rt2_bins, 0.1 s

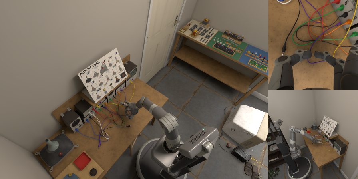R 558 27 67, 41 34 -84, 84 -50 21, 6, tips 0 -16 157, 30 123 159, 0 13 160, -30 125 157. Camera 117 593 1460, 33 -49 -81, -77 -63 7

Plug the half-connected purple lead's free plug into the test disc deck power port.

0 128 127 128 128 128 128 245 128 128 128 128 128 128 128 128 128 128 128 128
